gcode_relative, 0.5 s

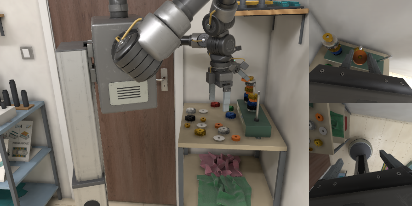R 376 -88 298, 0 0 -100, 0 -100 0, 110. L 709 324 252, 71 -20 -67, -27 -96 0, 40. Base. Camera -36 -998 670, 18 92 -35, 98 -20 -4

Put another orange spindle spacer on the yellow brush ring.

T2 G91 G1 X38.0 Y-11.5 Z-11.9 A0.0 B0.0 C0.0 S30.6
